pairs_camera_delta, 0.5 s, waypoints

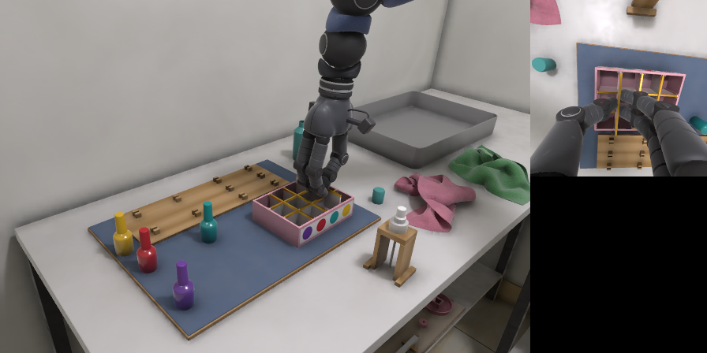R 108 14 844, -9 90 42, -71 24 -66, 0, tips 0 -12 176, 15 10 178, -15 10 178. Camera 486, 3 -88 -48

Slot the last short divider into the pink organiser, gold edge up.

position x=+0 y=-5 z=-2 grip=+11 thumb thumb_x=+0 thumb_y=-6 thumb_z=+0 index index_x=+0 index_y=+6 index_z=+0 middle middle_x=+0 middle_y=+7 middle_z=+0
